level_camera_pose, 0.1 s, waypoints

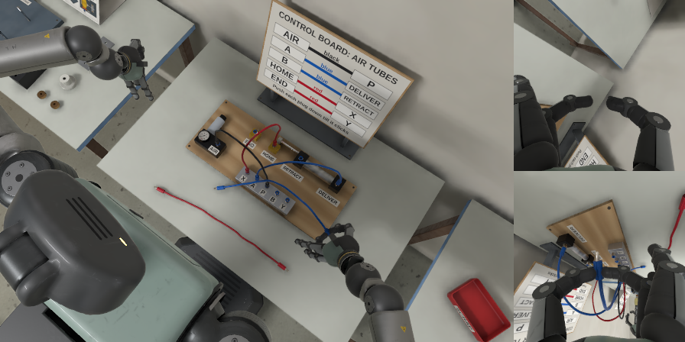R 186 1022 142, -17 80 57, -84 18 -51, 6, tips 0 -13 129, 23 78 145, 0 10 131, -23 84 143. L -357 937 641, 7 82 57, 4 -57 82, 18, tips 0 19 129, 23 -100 131, 0 -16 130, -23 -102 129. Base. Camera 1182, -1 95 30, 100 1 0
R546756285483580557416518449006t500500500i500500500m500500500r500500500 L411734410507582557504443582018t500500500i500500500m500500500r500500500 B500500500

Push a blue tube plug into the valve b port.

R526759306464541584408502460000t500514490i500501500m500478484r500495502 Lt500500499i500497497m500499500 B500501500
